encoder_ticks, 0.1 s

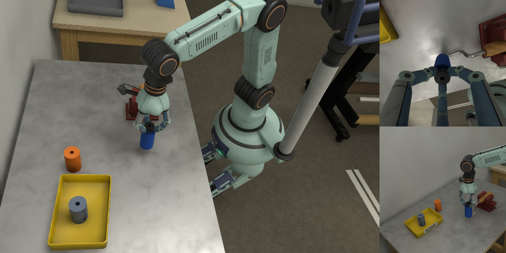R joints -11 4 94 -2 70 168, 432 80 135, 1 1 -100, -91 -41 -1, 26, tips 0 -21 146, 17 9 146, -20 11 146. Torso joints 148. Base. Camera 706 622 828, -42 -53 -73, -88 42 20
1922,2094,3120,2025,2845,3955,26,0,-21,146,17,9,146,-20,11,146,148,0,0,2048

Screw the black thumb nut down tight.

1922,2093,3122,2025,2845,3911,30,0,-24,146,20,11,146,-22,12,146,148,0,0,2048
